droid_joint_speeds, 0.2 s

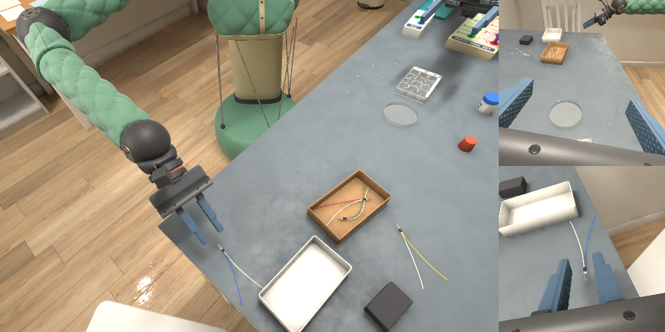R joints 87 33 -91 83 -104 32 14, 1021 -24 62, 60 56 -57, 68 -73 0, 26. L joints 57 116 -64 128 -5 31 -94, 534 513 201, 66 -69 -30, -75 -65 -14, 110. Torso joints 491. Camera 1230 96 571, -58 -8 -81, -6 100 -6

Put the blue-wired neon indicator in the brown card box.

[-0.01, 0.00, 0.00, -0.01, 0.00, -0.01, -0.01, 0.76, 0.00, 0.00, 0.00, 0.00, 0.00, 0.00, 0.00, 0.00, 0.000]
